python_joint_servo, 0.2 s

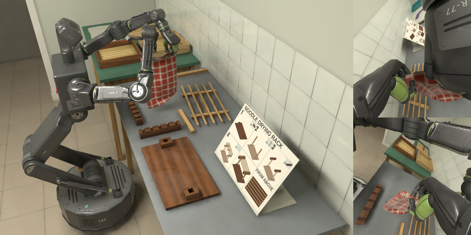R joints 94 33 -44 92 107 -102 -10, 423 -109 341, 0 -1 -100, 18 98 -1, 0, tips 17 38 106, 19 55 107, 7 45 63, -10 43 56, -22 42 51. L joints 114 -4 -79 40 110 -78 -16, 554 -108 347, 1 0 -100, -42 91 -1, 0, tips 18 -39 106, 19 -54 107, 7 -45 63, -10 -43 56, -22 -42 51. Torso joints 329. Base. Camera 61 -1750 1166, 24 77 -59, 95 -32 -3
right.servo_j([1.640, 0.570, -0.767, 1.609, 1.859, -1.782, -0.181])
right.gripper.move(0.000)
right.move_thumb(0.017, 0.038, 0.106)
right.move_index(0.019, 0.055, 0.107)
right.move_middle(0.007, 0.045, 0.063)
right.move_ring(-0.010, 0.043, 0.056)
right.move_little(-0.022, 0.042, 0.051)
left.servo_j([1.998, -0.064, -1.384, 0.695, 1.919, -1.359, -0.285])
left.gripper.move(0.000)
left.move_thumb(0.018, -0.039, 0.106)
left.move_index(0.019, -0.054, 0.107)
left.move_middle(0.007, -0.045, 0.063)
left.move_ring(-0.010, -0.043, 0.056)
left.move_little(-0.022, -0.042, 0.051)
torso.move(0.329)
base.move(0.000, 0.000, 0.000)

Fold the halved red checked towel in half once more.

right.move_thumb(0.018, 0.046, 0.102)
right.move_index(0.020, 0.048, 0.104)
right.move_ring(-0.010, 0.044, 0.055)
right.move_little(-0.021, 0.042, 0.051)
left.move_thumb(0.019, -0.047, 0.102)
left.move_index(0.020, -0.047, 0.104)
left.move_ring(-0.010, -0.044, 0.056)
